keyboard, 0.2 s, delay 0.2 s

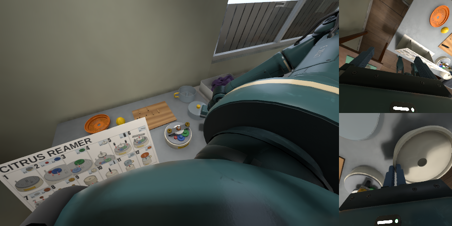R 208 505 366, -1 100 0, 96 1 -29, 7. L -552 129 65, 0 100 0, 74 0 67, 110. Base. Head -42 48. Camera 1381, 0 74 67, 100 0 0

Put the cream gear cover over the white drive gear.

R> r10 x7
